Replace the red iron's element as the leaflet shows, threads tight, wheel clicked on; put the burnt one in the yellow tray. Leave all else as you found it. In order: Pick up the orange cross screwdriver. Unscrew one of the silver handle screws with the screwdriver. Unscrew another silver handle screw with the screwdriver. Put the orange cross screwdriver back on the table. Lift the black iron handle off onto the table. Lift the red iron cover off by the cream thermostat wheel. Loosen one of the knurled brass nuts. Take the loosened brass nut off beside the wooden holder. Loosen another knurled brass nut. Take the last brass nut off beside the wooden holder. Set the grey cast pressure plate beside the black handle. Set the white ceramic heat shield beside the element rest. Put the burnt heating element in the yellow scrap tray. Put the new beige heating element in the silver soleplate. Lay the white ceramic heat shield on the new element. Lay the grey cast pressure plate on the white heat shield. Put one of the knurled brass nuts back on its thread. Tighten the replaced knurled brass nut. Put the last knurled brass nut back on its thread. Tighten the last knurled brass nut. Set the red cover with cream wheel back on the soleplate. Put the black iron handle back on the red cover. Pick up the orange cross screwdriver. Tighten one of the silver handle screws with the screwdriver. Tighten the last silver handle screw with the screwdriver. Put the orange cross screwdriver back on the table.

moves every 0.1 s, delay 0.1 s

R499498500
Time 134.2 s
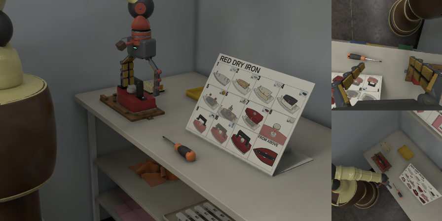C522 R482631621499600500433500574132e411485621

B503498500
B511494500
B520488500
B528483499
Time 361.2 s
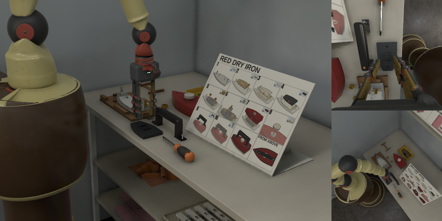C522 R483657639500600501416500445045e438493633

R499499500
hold
R499499499
hold
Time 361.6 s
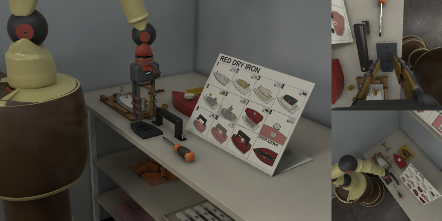C522 R483657639500600500416500445045e438493633

R498499500
hold
hold
hold
R499504500
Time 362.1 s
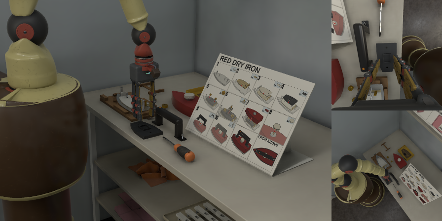C522 R483657639500600500416500445045e438493633

R499511500
R499519501500501500500
R499523501
R498518500
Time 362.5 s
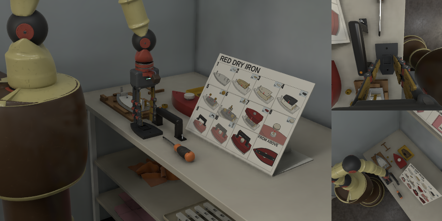C522 R483664639500600500416500446045e442497634

R499510499
hold
R498500500
hold
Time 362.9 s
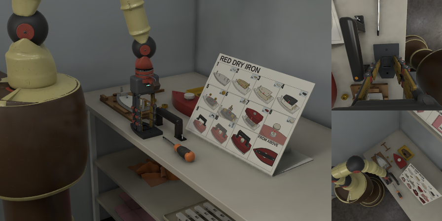C522 R483668639500600500416500446045e447501634

R499499500500500500460
R499499500500500500460
R499499500500500499460
hold
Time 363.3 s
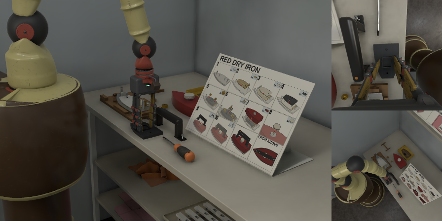C522 R483668639500600500416500446045e447501634

hold
R499499500500500500460
hold
hold
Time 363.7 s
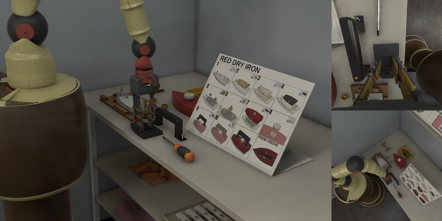C522 R483668639500600500416500446033e446501634

hold
hold
hold
hold
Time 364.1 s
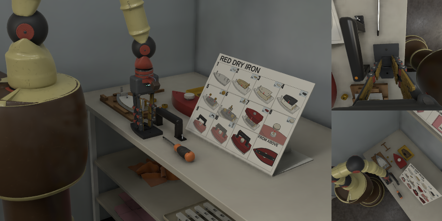C522 R483668639500600500416500446032e446501634

R499493500
R499484501
R499468505
R496454511
R493450522
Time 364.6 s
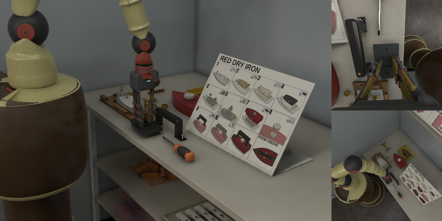C522 R483662640500600500416500446032e442496634

R490456532
R488471544
R487485554
R485495559
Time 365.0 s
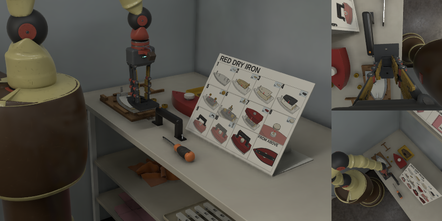C522 R479646653501600499416500446032e427487638

R484499560
R483501559
R484501557502499500500
R486505548
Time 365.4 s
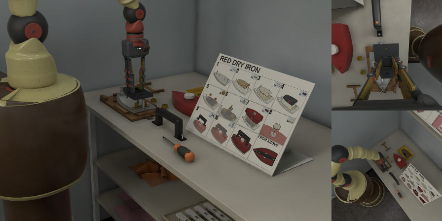C522 R473646679500600498416499446032e425488649

R490509537
R494509521
R498506508
R500501501
